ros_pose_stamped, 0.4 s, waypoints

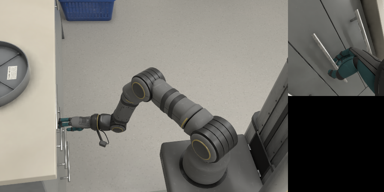R 494 -322 33, 67 -26 -70, 72 -2 70, 25, tips 13 22 104, 17 63 105, 4 58 99. Camera 373 491 1252, -14 -60 -79, -99 15 5
pose: {position: {x: 0.4942, y: -0.3225, z: 0.0328}, orientation: {x: 0.691, y: 0.608, z: 0.178, w: 0.347}}
gripper: {position: 0.0255}
thumb: {thumb_x: 0.0130, thumb_y: 0.0222, thumb_z: 0.1036}
index: {index_x: 0.0174, index_y: 0.0628, index_z: 0.1054}
middle: {middle_x: 0.0038, middle_y: 0.0577, middle_z: 0.0987}

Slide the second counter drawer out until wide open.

pose: {position: {x: 0.4975, y: -0.3220, z: 0.0355}, orientation: {x: 0.686, y: 0.612, z: 0.181, w: 0.349}}
gripper: {position: 0.0278}
thumb: {thumb_x: 0.0131, thumb_y: 0.0181, thumb_z: 0.1045}
index: {index_x: 0.0174, index_y: 0.0601, index_z: 0.1052}
middle: {middle_x: 0.0038, middle_y: 0.0587, middle_z: 0.1047}
